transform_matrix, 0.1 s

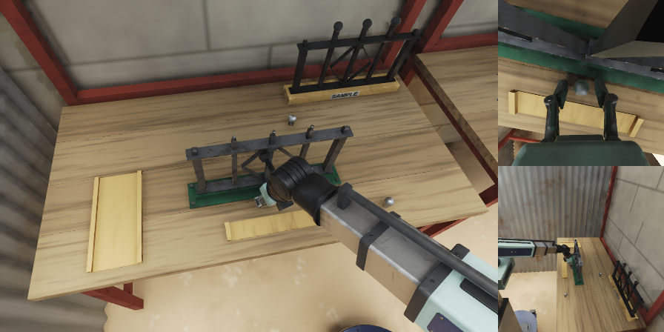R 322 -569 27, 7 -26 -96, -96 -26 0, 48. Base. Camera 461 -245 761, -12 -51 -85, -98 19 3
matrix: 0.254 -0.964 0.072 0.322 -0.927 -0.264 -0.265 -0.569 0.274 0.000 -0.962 0.027; gripper: 0.048
base: 0.000 0.000 0.000

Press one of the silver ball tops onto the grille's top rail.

stay
